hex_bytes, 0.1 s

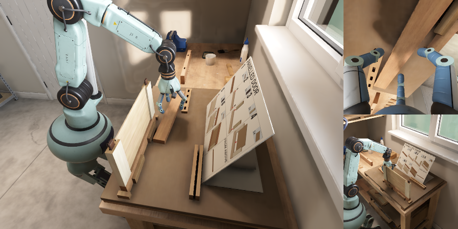R -33 530 683, 1 100 0, -96 1 28, 82, tips 0 -49 147, 42 25 147, -42 25 146. Base. Camera 628, -3 65 76, 100 5 0

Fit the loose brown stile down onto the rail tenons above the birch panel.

80683B82F8008008006C6800800800800800800800800800800800800
